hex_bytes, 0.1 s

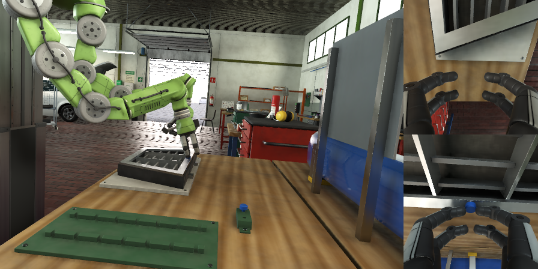R -14 220 1104, 33 94 -1, -2 2 100, 14, tips 18 -15 131, 18 16 131, -18 12 131, -18 -12 131. L -82 188 1389, -2 100 0, -100 -2 6, 42, tips 18 29 130, 18 -29 131, -18 -29 131, -18 29 131. Base. Camera 288, 1 12 99, 100 -8 0

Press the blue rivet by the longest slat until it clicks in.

800800800800800800DE78008008008008008008007EB801800814801800800800800800800AAA800800800800800800800800800800800800800800800
